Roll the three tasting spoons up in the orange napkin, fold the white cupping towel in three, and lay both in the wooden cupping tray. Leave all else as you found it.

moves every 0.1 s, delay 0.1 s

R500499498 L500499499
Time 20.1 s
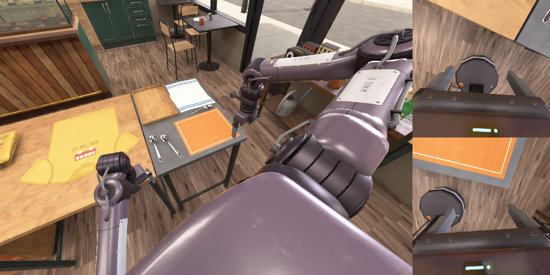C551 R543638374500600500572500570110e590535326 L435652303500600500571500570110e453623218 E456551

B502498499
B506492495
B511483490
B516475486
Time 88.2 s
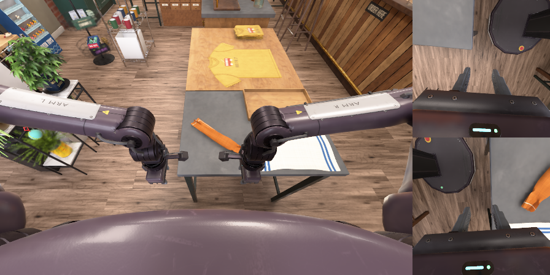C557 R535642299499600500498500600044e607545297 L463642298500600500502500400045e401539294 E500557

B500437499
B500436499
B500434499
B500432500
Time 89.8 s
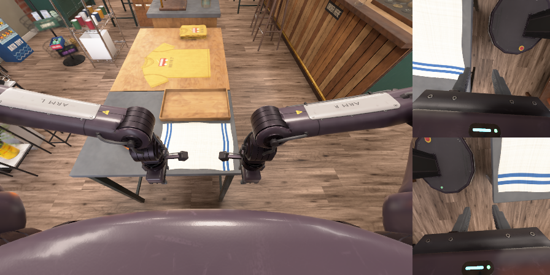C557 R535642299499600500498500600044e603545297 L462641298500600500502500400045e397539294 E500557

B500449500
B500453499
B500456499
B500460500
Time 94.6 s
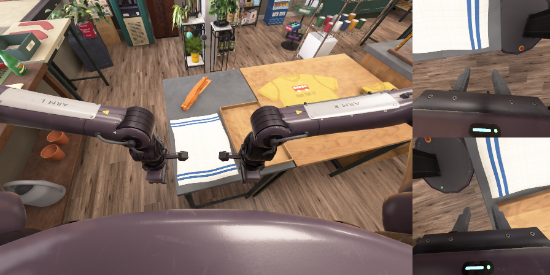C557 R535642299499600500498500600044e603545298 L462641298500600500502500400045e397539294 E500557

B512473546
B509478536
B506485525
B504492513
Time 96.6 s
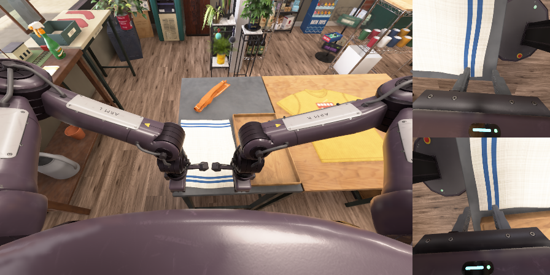C557 R530653295499600500498500600044e597552302 L478652294500600500502500400045e415548306 E500557

R500500501
hold
hold
R497512501 L497512502e501504501
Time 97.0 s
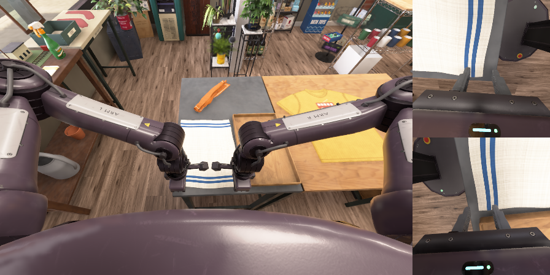C557 R530653295499600500498500600044e597552302 L478653294500600500502500400045e414548305 E500557

R495524503 L495524505
R496522502e490511504 L496522504
R498513501500500499491 L499514501500500500491
R500506501 L500506501
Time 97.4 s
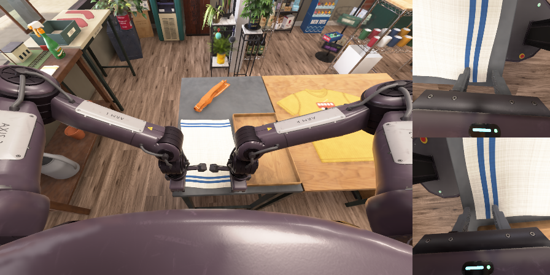C557 R529661296500600500498500600044e593556304 L477661296500600500502500400044e415552305 E500557

R500503502500500500482 L500502502500500500482
R500503504 L500502504
R501503504499500500483 L500502504500500500482
R501503504 L499502504
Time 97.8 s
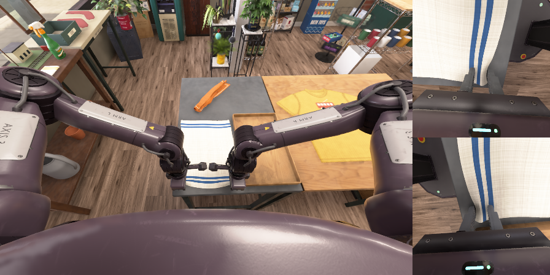C557 R529661299500600501498499600019e593556304 L477661298500600501502501400020e415552306 E500557

R501503503500500500491 L499502503499500500491
R501503504 L499502505
R501503503499500500495 L500502504499500500495
R501503505 L500502505
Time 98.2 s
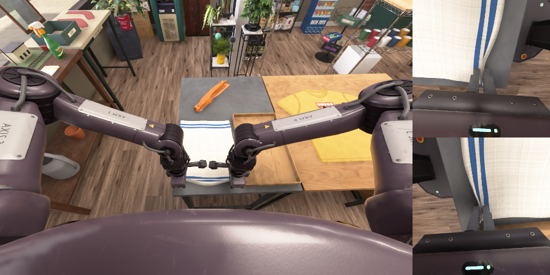C557 R529661301500600500498500600002e593556305 L477661300500600500501500400003e415552306 E500557

R501503505 L499502504
L499502503
hold
hold
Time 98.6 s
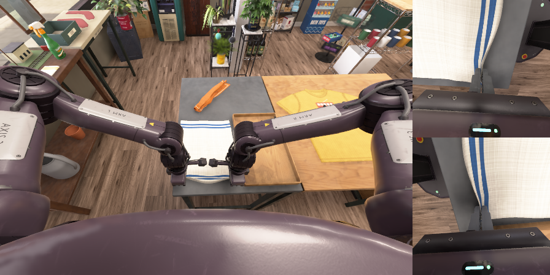C557 R529661302500600500498500600002e593556305 L477661301500600500501500400003e415551306 E500557

R501501500 L500501500
R501495501 L500495501
R501489502 L499489502
R500490500 L499490500
L500495498
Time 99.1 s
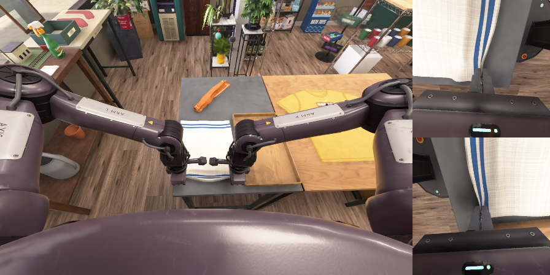C557 R529659302500600500498500600002e594555303 L476659302500600499501499400003e414550305 E500557

hold
hold
hold
R500483506 L500483506
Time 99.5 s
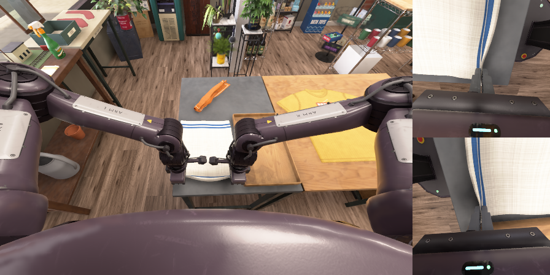C557 R529658302500600500498500600002e594554304 L477658302500600500502500400003e414549305 E500557

R500466513 L500466513e496477497
R500465522 L499464523501500500500e495475496
R500473531501500500500 L499473531e498482497
R499482538503500500500 L500483538503500500500e501487499
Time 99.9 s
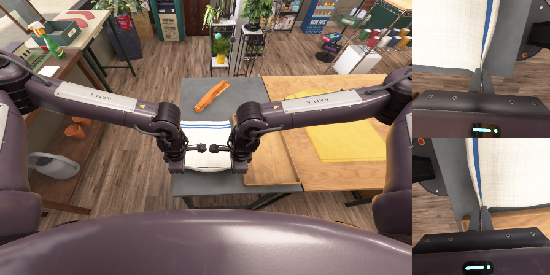C557 R529646310500600501498499600002e595548303 L476646310500600500501500400003e412542304 E500557

R499490541505500500500 L500490541505500500500
R499499542505500500500 L500499542506500500500
R500508541506500500500e489502506 L500508540506500500500
R500517537506500500500e487505507 L499517537506500500500
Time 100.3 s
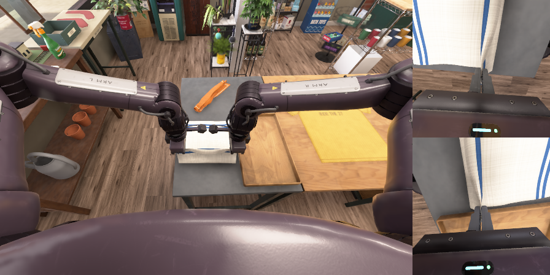C557 R528643329500600507498493600002e593545304 L476643328500600507501507400003e413539304 E500557

R499525532506500500500 L499524533506500500500
R499533524506500500500 L499532524506500500500
R500535516506500501524 L500535516506500500523
R501522507 L500523507
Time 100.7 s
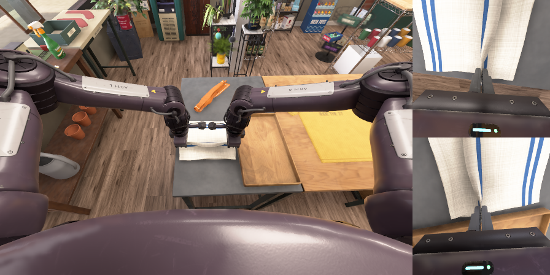C557 R528655342500599515498485599002e588549306 L476655341500599515501515401003e418545306 E500557

R500507501502500500500 L500507501502500500500
R500500498
L500499498
hold
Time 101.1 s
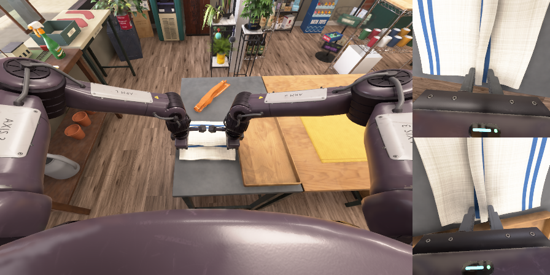C557 R528659343500599517498483599026e587553307 L476659342500599517501517401026e419549307 E500557

R500499501 L500499501
R500499509 L500499509e506498502
R499499517 L500499517
R499500521 L500500521
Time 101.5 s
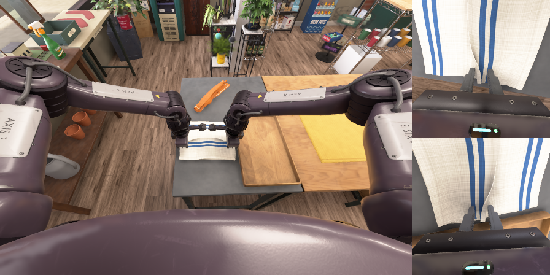C557 R528659346500599517498483598026e587553307 L476659345500599517501517402026e420548307 E500557

R500498522500500500506 L500498523500500500507
R500489528497500500500 L499489528497500500500
R500481534494500500512 L499482533494500500512
R499485538493500500500e464496510 L500485538493500500500
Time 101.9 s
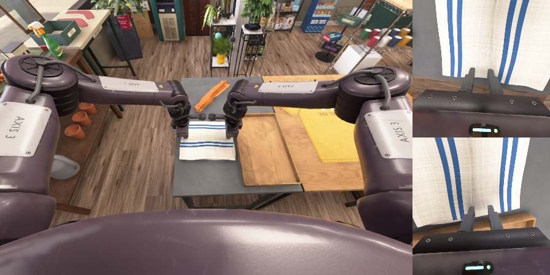C557 R528656358500599514498486599026e582553309 L476656357500599514501514401026e424548309 E500557

R500493539493500500518e455503510 L500492539493500500518e543507507
R499496531495500500500e456506507 L499496531494500500500e542506505
R500497522497500500500e462507505 L500497522497499500500
R501497517498500500500e463511502 L499498516498499500500
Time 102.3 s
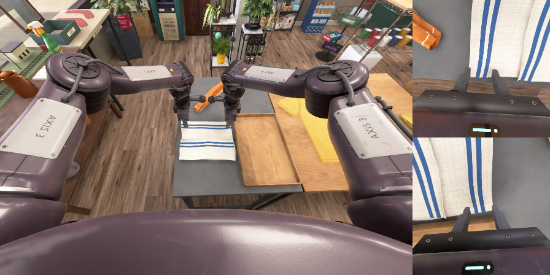C558 R527653373500600504498496600044e566552311 L475653372500600503501503400044e439549311 E500557

R502499515497501499500e454518497 L498498515497500500500
R500499514e449523495 L500497515
R497497509500500500500 L501498508
L500498501500500500500
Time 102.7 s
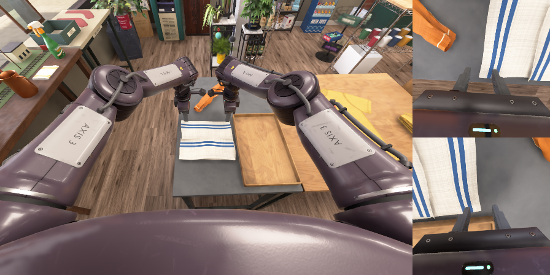C558 R527653381500600500498500600044e546559310 L476652380500600500502500400044e455556310 E500557

R502498496
R502499495500500500500
hold
R501499496
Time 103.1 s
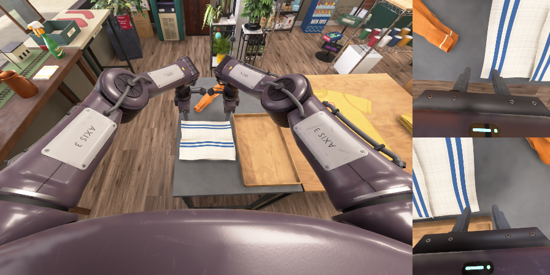C557 R527653381500600500498500600044e546559311 L476652381500600500501500400044e455556310 E500557

hold
hold
R501501494 L499501495
R498512489 L496512492
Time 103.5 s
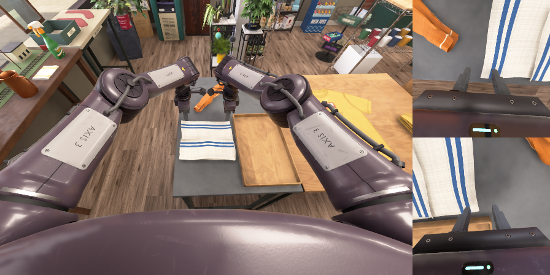C558 R527653381500600500498500600044e545559310 L476653381500600500501500400044e456556310 E500557

R496522485 L493522489
R497521488 L494521491
R500513494500500500491 L497513495500500500492
R501505494 L500505494
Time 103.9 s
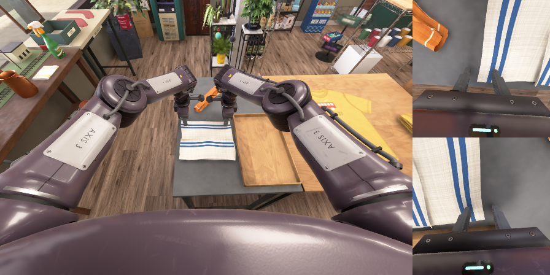C558 R526661378500600500498500600044e547562310 L474661378500600500502500400044e454560310 E500557

R501503492501500500482 L500502492500500500483
R501503491 L499502492
R501503493500500500486 L499502493501500500488
R501503493 L500502493
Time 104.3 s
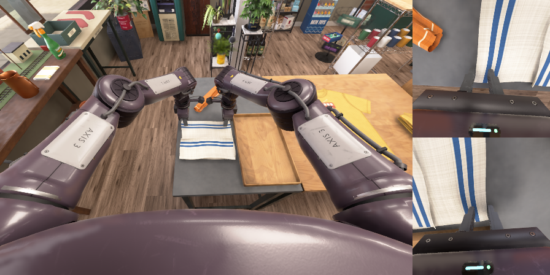C557 R526661377500600500498500600020e549562312 L474661377500600500501500400020e452560311 E500557

R501503492500500500491 L499502493500500500491
R501503491 L499502491
R502503491500500500494 L499502492500500500495
R501503491500500500494 L499502492
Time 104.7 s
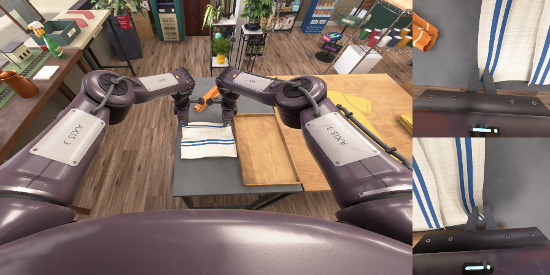C557 R525661375500600500498500600007e555560312 L474661375500600500501500400002e447557312 E500557

R502503491 L499502493
L499502494
hold
hold
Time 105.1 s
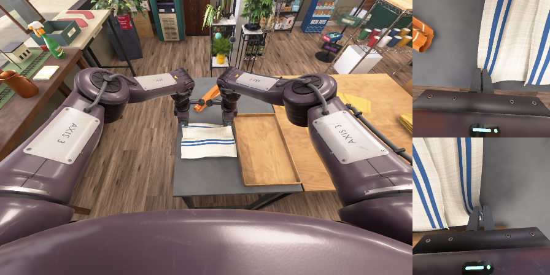C557 R525661373499600501498499600007e557559312 L474661373500600501501501400002e445557312 E500557

R502502496 L498501497
R502496495 L498495496
R503491494 L498489496
R503492496 L498490497
hold
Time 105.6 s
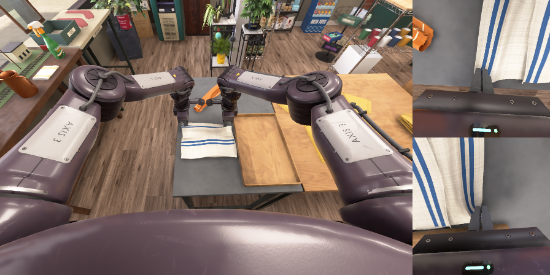C558 R526659372499600500498500600002e559558312 L474659372500600500501500400002e444555311 E500557

L499498497
R500499498
hold
hold
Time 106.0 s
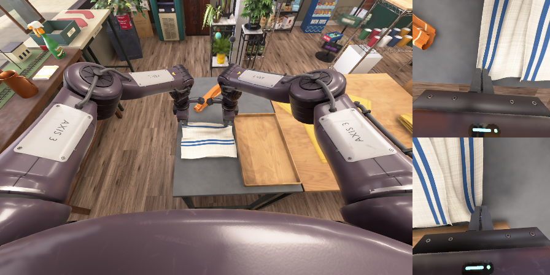C557 R526658372500600500498500600002e560557312 L474658372500600500501500400002e443554311 E500557

R501499497 L499500497
R501499496
L499499497
hold
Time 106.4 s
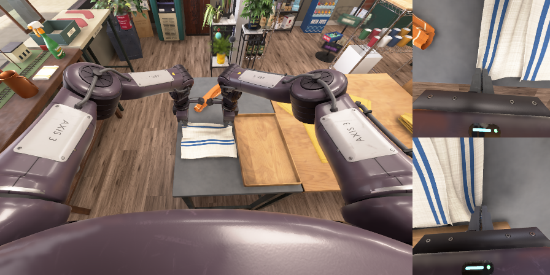C557 R526658371500600500498500600002e560557312 L474658372500600500501500400002e442554311 E500557

hold
hold
hold
R501482492 L499482492
R501466485 L500466485
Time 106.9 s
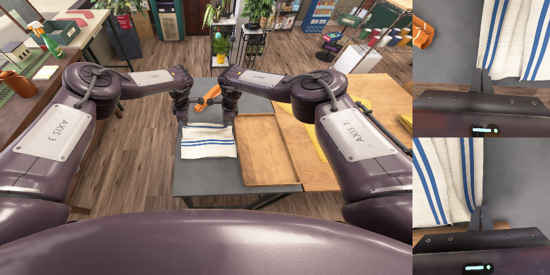C558 R526655370500600500498500600002e563555311 L474655370500600500501500400002e440551311 E500557

R503464476 L501464476
R503472468498500500500 L501472467498500500500
R503481463496500500500 L501480463496500500500
R502490461495500500500e517492495 L502490460495500500500
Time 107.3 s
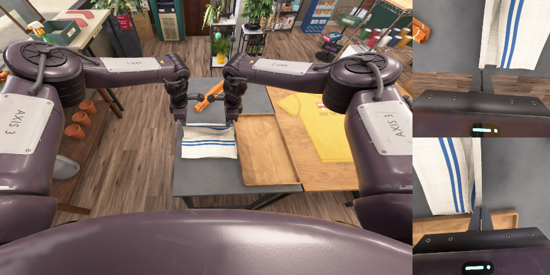C557 R527643360500600499498501600002e573548311 L474643360500600499501499400002e430543310 E500557

R503499460494500500500e512490496 L502500459494500501500
R503507459494500499500e509496497 L502507459494500500500
R502516462494500499500e507506499 L502516462494500500500
R502525466494500500500e503515499 L501525466494500500500
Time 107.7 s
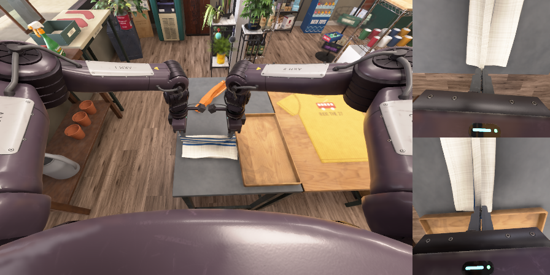C557 R528646341500599490498510599002e582546309 L476646341500599490501490401002e422544308 E500557

R502532476494500500500e497518502 L501531475494500500500
R501534484495500500523 L501534483495500500524
R500520492497500500500 L500522491497500500500
R500505497
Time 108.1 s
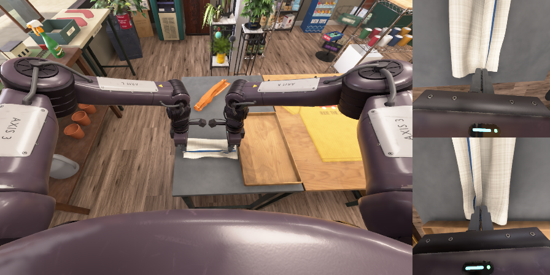C557 R528656334500599483499517599002e581550309 L476656333500598483501483402002e423549308 E500557

R500500498
hold
hold
R500499499 L500499499
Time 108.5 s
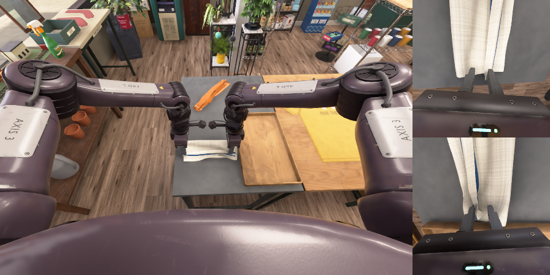C557 R528657334500599483499517598025e581551309 L476657333500598483501483402026e423550308 E500557

R500499491 L500499491
R500499483 L500499482
R500499478 L500500479e495500499
R500498479501500500515 L501498480501500500516e495498498
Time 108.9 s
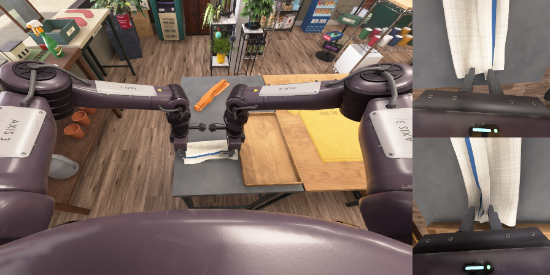C557 R528657329500599483499517599025e583551308 L476657328500598483501483402026e421551307 E500557

R500494486505500500500 L500493486505500500500e491495497
R501489494509500500530 L500489494509500500530e489492497
R499485502511500501500 L501486502511500500500
R498487505510500500500 L502488505510500500500
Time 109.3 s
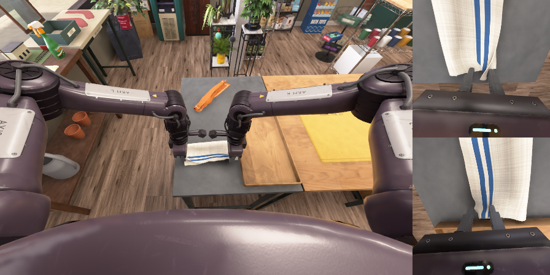C557 R529655324500600493498507600038e588550306 L476655324500600492501492400036e417549306 E500557

R498493503506500500500 L502493503506500500500
hold
hold
hold
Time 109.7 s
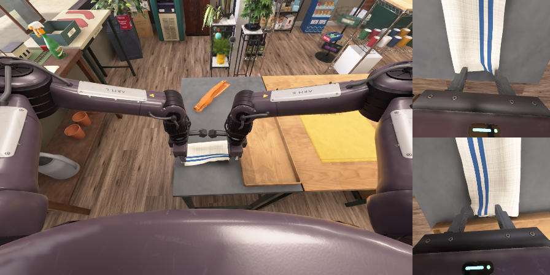C557 R528652326500600500499500600055e590548305 L477652326500600500502500400056e415547306 E500557

hold
hold
R501502496500495500500 L503502487500495500500
R502507494501490500500 L507506478501491500500
R502513494503493500500 L505512484503493500500
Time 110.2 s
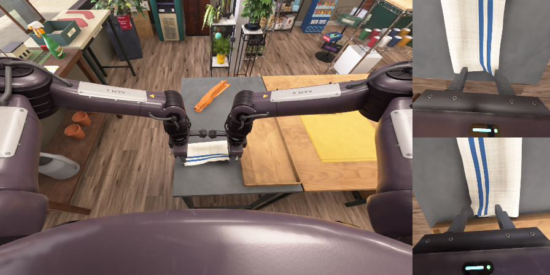C557 R528653325500600500493500600055e590549305 L478653322500600500507500400056e415549305 E500557

R501517497504498500500 L502517494504497501500
R500516499503500500500 L500517498503500501500
R500513500501500500491 L500513500502501500491
R500507501501500500500 L500506502
